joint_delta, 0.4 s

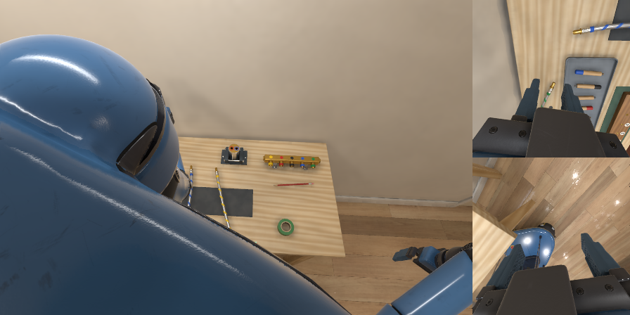R joints 15 9 99 0 -108 -15, 473 -321 162, 0 0 -100, 0 -100 0, 94. L joints 61 16 89 0 -106 -122, 297 613 162, 0 0 -100, -88 -48 0, 38. Torso joints 831. Base. Head 42 60. Camera 80 44 920, 37 33 -87, 67 -75 0

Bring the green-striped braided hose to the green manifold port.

R500500500500500500500 L593586352498566303501 B500500500
